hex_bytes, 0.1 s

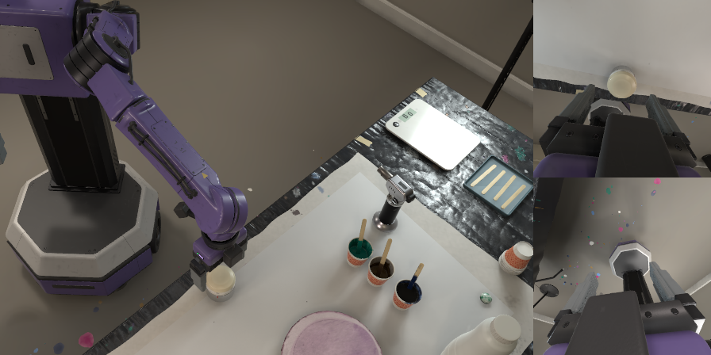R -483 800 634, 0 100 0, -100 0 0, 94. L -18 972 510, 0 100 0, -70 0 -71, 94. Camera 1832, 6 79 61, 100 -8 0

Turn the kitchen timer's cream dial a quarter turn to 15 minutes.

8008008008008008000008037FC871800800800000
